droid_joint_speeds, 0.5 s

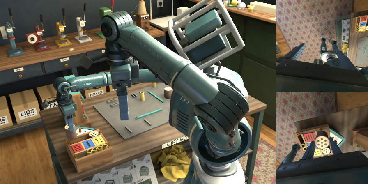R joints 77 31 -67 64 -107 99 5, 589 -242 164, 0 0 -100, 41 -91 0, 46. L joints 163 41 -119 92 -38 112 -133, 327 228 536, 0 0 -100, 0 -100 0, 110. Torso joints 490. Base. Camera 319 911 935, -4 -88 -48, -100 8 -5

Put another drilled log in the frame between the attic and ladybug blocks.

[-0.10, 0.10, 0.00, 0.15, -0.01, -0.08, 0.04, 0.67, 0.00, 0.00, 0.00, 0.00, 0.00, 0.00, 0.00, 0.00, 0.000, 0.001, 0.000, 0.000]
